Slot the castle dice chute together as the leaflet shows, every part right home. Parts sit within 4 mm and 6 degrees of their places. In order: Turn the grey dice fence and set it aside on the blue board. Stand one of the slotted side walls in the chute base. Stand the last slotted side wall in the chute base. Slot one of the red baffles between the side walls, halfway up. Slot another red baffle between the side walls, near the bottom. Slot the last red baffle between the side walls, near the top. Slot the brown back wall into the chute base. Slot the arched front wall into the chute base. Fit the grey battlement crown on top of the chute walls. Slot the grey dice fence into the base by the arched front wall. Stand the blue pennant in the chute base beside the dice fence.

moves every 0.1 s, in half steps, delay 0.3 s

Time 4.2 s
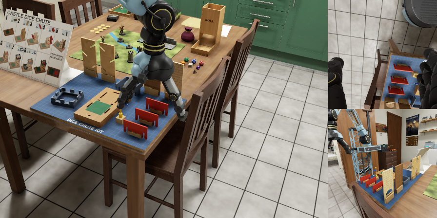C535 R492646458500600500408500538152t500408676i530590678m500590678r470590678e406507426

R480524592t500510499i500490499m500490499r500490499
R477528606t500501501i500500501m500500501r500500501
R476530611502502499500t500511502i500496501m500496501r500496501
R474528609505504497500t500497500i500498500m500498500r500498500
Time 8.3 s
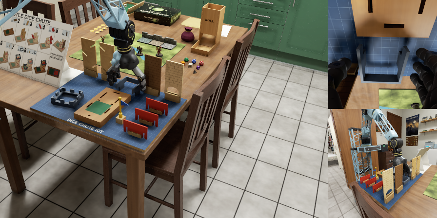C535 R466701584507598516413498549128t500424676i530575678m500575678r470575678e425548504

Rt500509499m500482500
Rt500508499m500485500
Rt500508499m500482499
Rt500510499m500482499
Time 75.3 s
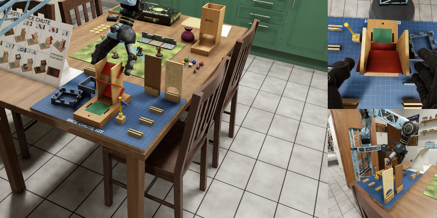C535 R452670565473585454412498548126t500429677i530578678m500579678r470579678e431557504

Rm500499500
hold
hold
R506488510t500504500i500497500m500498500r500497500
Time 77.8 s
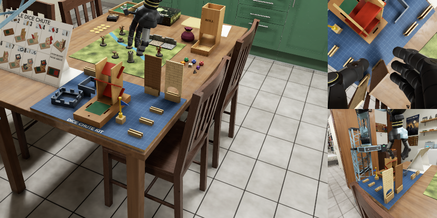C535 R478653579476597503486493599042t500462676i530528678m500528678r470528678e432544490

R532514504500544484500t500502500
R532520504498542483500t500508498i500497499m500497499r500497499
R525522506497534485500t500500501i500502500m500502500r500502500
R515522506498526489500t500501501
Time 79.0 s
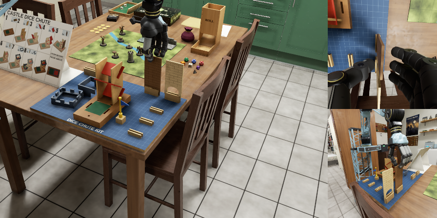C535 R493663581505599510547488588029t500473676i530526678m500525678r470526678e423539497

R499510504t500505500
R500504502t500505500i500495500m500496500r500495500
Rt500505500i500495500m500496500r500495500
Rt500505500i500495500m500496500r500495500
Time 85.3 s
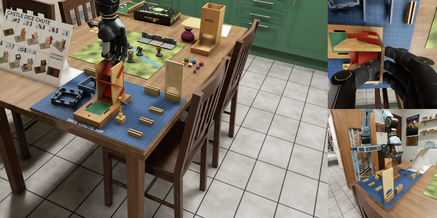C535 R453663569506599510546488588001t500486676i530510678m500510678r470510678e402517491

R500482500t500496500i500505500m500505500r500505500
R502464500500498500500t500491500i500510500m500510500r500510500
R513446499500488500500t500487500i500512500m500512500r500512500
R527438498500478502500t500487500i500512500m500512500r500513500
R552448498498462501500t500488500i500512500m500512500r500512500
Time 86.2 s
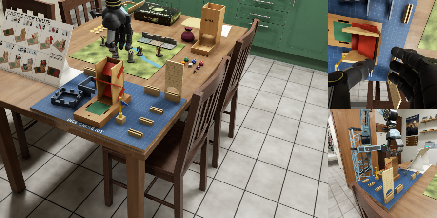C535 R459650569505599510530489595033t500470676i530527678m500527678r470527678e403515484

R585500498498442500500t500488500i500511500m500512500r500512500
R585502498498442500500t500487500i500512500m500512500r500512500
R585504498497442497500t500487500i500512500m500512500r500512500
R584508500497442497500t500487500i500512500m500512500r500512500
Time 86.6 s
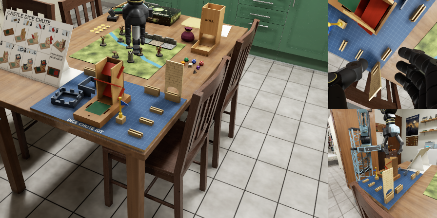C535 R477647569500600508487492599061t500457676i530541678m500541678r470541678e418524481

R584510500499444498500t500490500i500510500m500510500r500510500
R584516500499444496500
R582522499497444495500
R566530501499452496500
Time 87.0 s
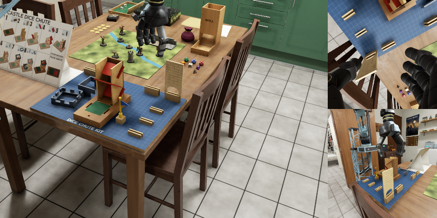C535 R495648569498600505446495584089t500443676i530555678m500555678r470555678e431537480

R549536501499464498500
R527536498499478498500
R510534502500488498500
R502520500
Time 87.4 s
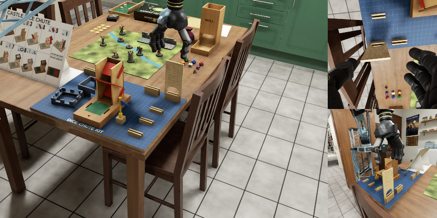C535 R512652569498600503418497556101t500437676i530561678m500561678r470561678e441552483

hold
hold
hold
R498514500
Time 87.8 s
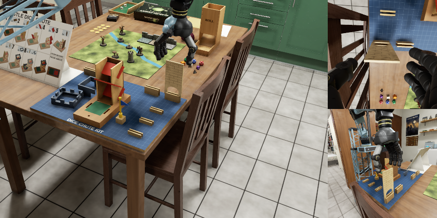C535 R516659568498600502412498547101t500437676i530561678m500561678r470561678e444558484

R498528500500500498500
R498532501
R498528501
R498522500
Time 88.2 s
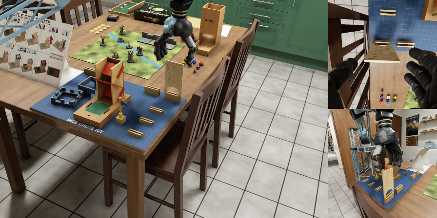C535 R516660568499600502412498547101t500437676i530561678m500561678r470561678e444558484

R500518500
R500510500
hold
hold
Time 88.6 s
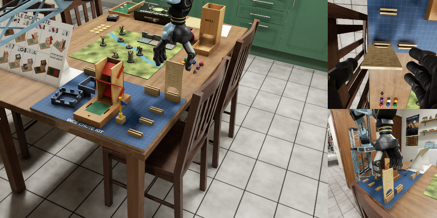C535 R516666569499600502412498547101t500437676i530561678m500561678r470561678e445560484

hold
Rt500512500m500489500
Rm500483500
Rt500511500m500483500
Rm500485500
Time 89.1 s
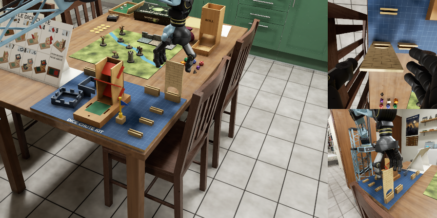C535 R516668569500600502412498547101t500437676i530561678m500561678r470561678e445561485

Rt500506500m500485499
Rt500510499m500484498
Rt500515498
Rt500519497
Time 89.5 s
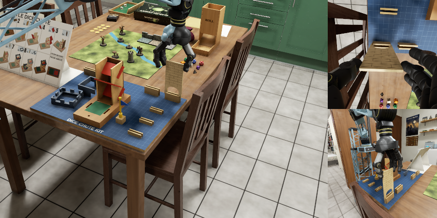C535 R516668569499600502412498547078t500446676i530561678m500547679r470561678e445561485

Rt500521496
Rt500522496
hold
hold
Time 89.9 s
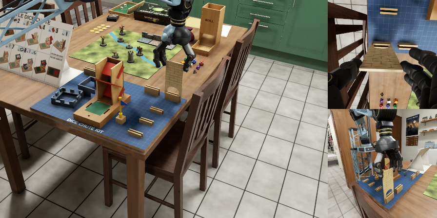C535 R516668569499600502412498547076t500447676i530561678m500547679r470561678e445561485

R500488500
R500474500
R498460500
R498454500
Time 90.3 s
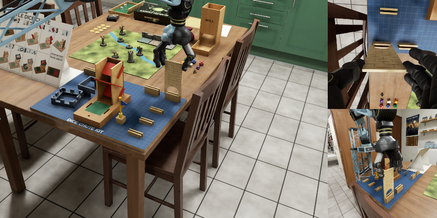C535 R516668569499600502412498547076t500453674i530561678m500552679r470561678e445561485

R500460500
R500470500
R500486500
R500494500
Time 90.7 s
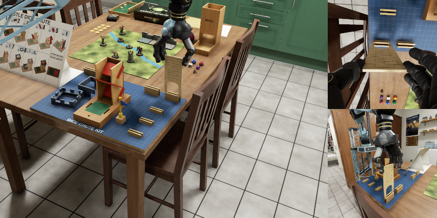C535 R516660569500600502412498547076t500453674i530561678m500553679r470561678e443557484

hold
hold
R481494483e497476477
R463488465
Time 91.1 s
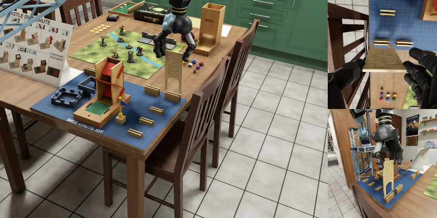C535 R516656569500600502412498547076t500453674i530561678m500553679r470561678e443556484

R441476445
R425474435
R415472426
R411472423501500502500
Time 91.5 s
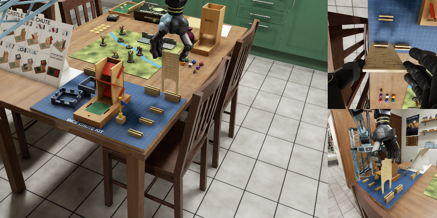C535 R511655564500600502412499547076t500453674i530561678m500553679r470561678e442551479

R409476425501500504500
R406480430
R399484439499500504500
R395490450e442444457
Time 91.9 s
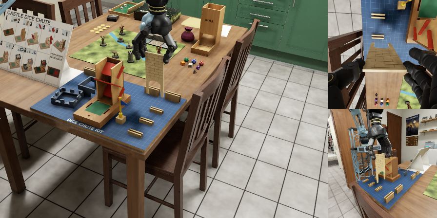C535 R493649548500600503412499547076t500453674i530561678m500553679r470561678e431531465

R396496471e447456473
R402502489499500504500e453466491
R405506510
R410512526501500504500
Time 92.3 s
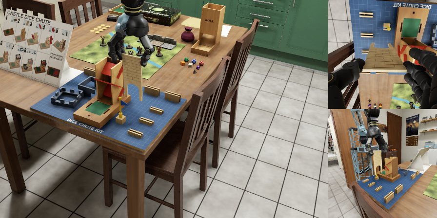C535 R471647536499600503412498547076t500453674i530561678m500553679r470561678e418516455

R417522540
R425532548
R451536544
R480534532
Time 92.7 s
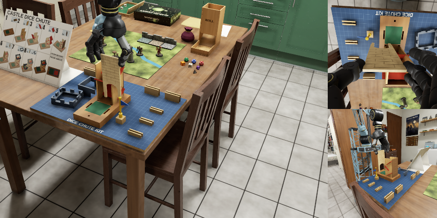C535 R451649538498600504412496547076t500453674i530561678m500553679r470561678e409509455

R501528521
R505520514
R503510507
hold
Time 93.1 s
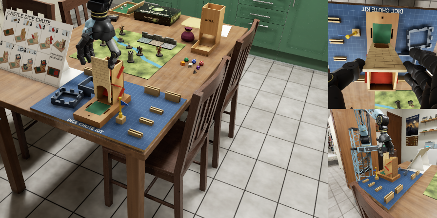C535 R442656546497600504412496547076t500453674i530561678m500553679r470561678e409512463

hold
R502500500
R503502503
R505504505
R503504503
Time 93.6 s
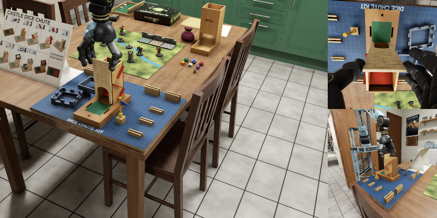C535 R443659548497600504412495547076t500453674i530561678m500553679r470561678e412514465

R502506500
R500508500
R500510500
R500510502
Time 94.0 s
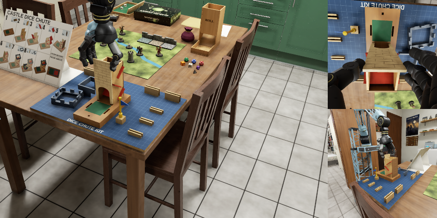C535 R443659549497600504412495547076t500453674i530561678m500553679r470561678e412514466

R500510500
R500512500
R500512500498500501500
R500512502
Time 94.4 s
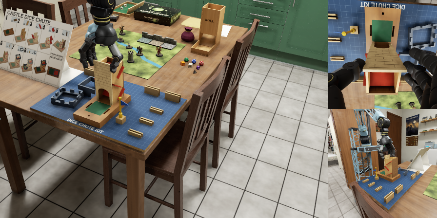C535 R444661549497600504412495547076t500454674i530561678m500553679r470561678e413515466

R501514502
R500514500
R500514500
R500514500
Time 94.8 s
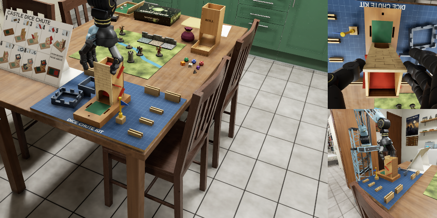C535 R444663549496600503412495547076t500454674i530561678m500553679r470561678e415517468

R500514500
hold
hold
hold
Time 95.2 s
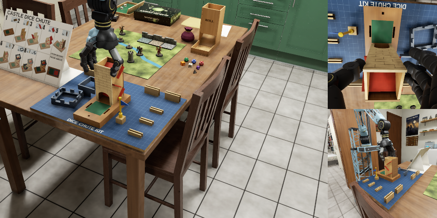C535 R444666549496600503412495547076t500454674i530561678m500553679r470561678e416518469

R500502500t500496501m500483499
R502500500t500499501m500494500
Rt500501500m500501500
R502500499t500502499i500501500r500501500
Ri500502500m500502500r500502500
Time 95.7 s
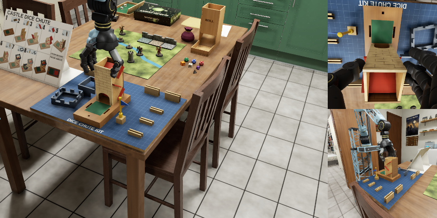C535 R444667549496600503412495547077t500452675i530561678m500552679r470561678e416518469

R500498500t500500499m500501500
R500484500t500498500i500504500m500503500r500504500
R500470500t500491501i500507500m500507500r500507500
R498460500t500484501i500510500m500510500r500510500
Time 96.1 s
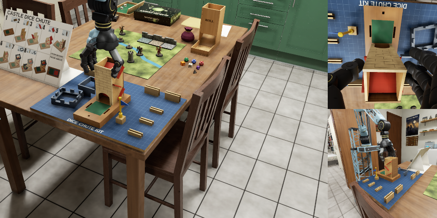C535 R444667549496600503412495547080t500452674i530562678m500555679r470562678e416518469

R498460500t500481501i500511499m500511499r500511499
R492464500t500483501i500512500m500511500r500511500
R484468500500498500500t500485501i500512500m500511500r500511500
R474476498500496500500t500490500i500507500m500507500r500507500
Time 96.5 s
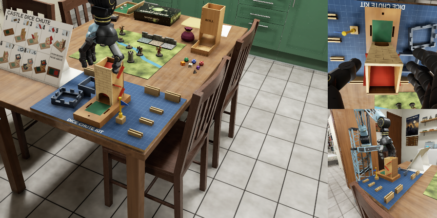C535 R444661549496600503412495547093t500445675i530569679m500561679r470569678e414516467

R466484498500496500500i500502500m500503499r500502500
R461496499500496500500i500498500m500500499r500499500
R461504501i500498500r500498500
R454516501498496500500i500497500r500497500
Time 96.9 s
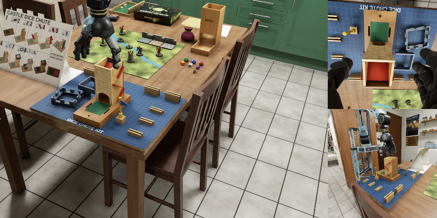C535 R440654549496600503411495545125t500426676i530583678m500574679r470583678e409512465

R443526505498494500500i500497500r500497500
R430544510498492500500r500497500
R424558517500492500500i500498500r500498500e502514542
R425568523500492500500i500498500r500498500e508522553
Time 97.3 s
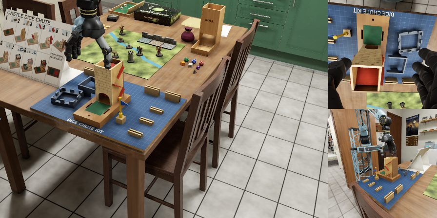C535 R430656549497600502410496543126t500424676i530580678m500574678r470580678e405510466

R430570527500490498500i500497500r500498500e508526563
R439570531499490498500i500497500r500497500e506532569
R447570533498492500500e503536573
R457574533500492500500e503542575
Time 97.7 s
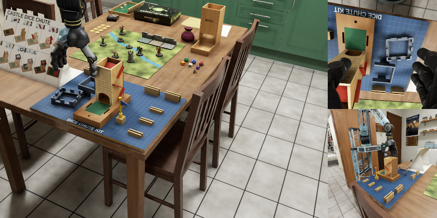C535 R414669553497600501407497537127t500424676i530577679m500574678r470577678e405512475

R464576532500492498500e503544575
R474572525500494498500
R483564519500496498500
R492552508
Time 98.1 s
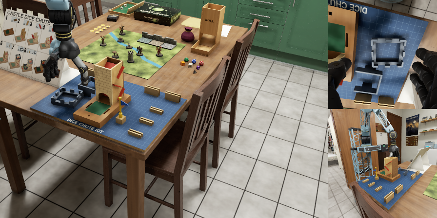C535 R404685560498600500405498531127t500424676i530574678m500574678r470574678e406520491

R495538503502498500500
R498520500
hold
R500500500
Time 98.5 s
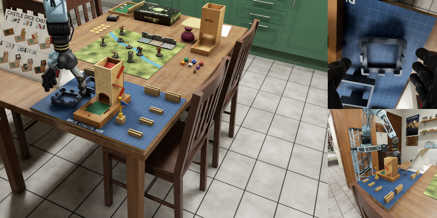C535 R400698563499600500404499529127t500424676i530574678m500574678r470574678e407529503

hold
R500502500t500501500m500498500r500499500
R500518500t500504500i500496500m500494500r500496500
R500536500r500496500
R500542500t500504500i500496500m500494500r500495500
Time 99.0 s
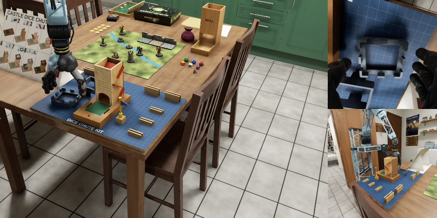C535 R400699563498600501404498528127t500424676i530574678m500574678r470574678e407531505

R500534500t500503500i500496500m500494500r500495500
R498518500i500496500m500494500r500495500
R500506500t500503500i500496500m500494500r500495500
Rt500503500i500496500m500494500r500495500
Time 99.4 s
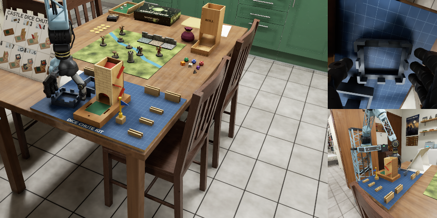C535 R400705563498600501404498528118t500427676i530571678m500569678r470571678e408535509

Rt500504500i500496500m500494500r500495500
Rt500504500i500496500m500494500r500495500
Rt500505500i500496500m500499500r500495500
Rt500499500i500496500r500495500
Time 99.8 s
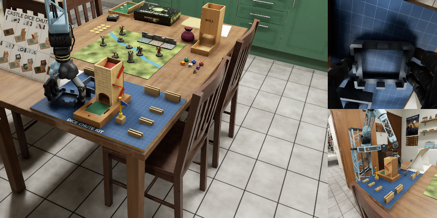C535 R400708563498600501404498528108t500430676i530566678m500561678r470564678e408536511

Rt500499500i500496500r500495500
Ri500495500r500500501
Ri500495500r500501500
Ri500495500
Rt500510501i500498500m500497501r500498500
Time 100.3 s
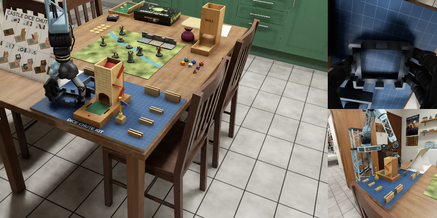C535 R400708564498600501404498528105t500431676i530561678m500559678r470559678e408536511

Rt500523500i500493500m500490500r500492500
R500498500t500534499i500486500m500485500r500485500
R500484500t500536497i500482499m500481499r500483499
R500470500t500536497i500480499m500480499r500481499
R500464498
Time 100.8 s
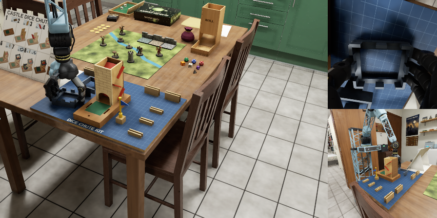C535 R400708564498600501404498528102t500433676i530558678m500559678r470559678e408536511

R500468498t500535497
R500480500
hold
hold
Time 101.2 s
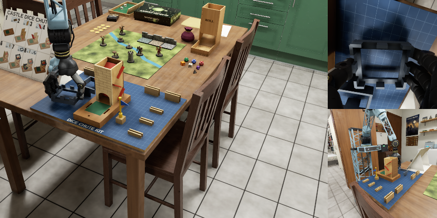C535 R400703563499600501404498528100t500435676i530558678m500558678r470559678e407533507

hold
R503480495498508500500
R508454492500518500500
R513426487500532500500
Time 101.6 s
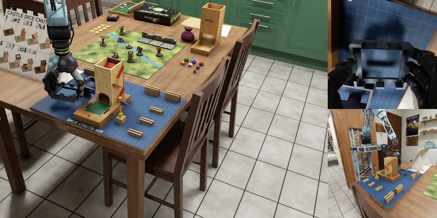C535 R400700563498600501404498528100t500435676i530558678m500558678r470559678e407531506

R520412486500544500500
R524408487500552500500
R526410488500554500500
R527416490500554500500
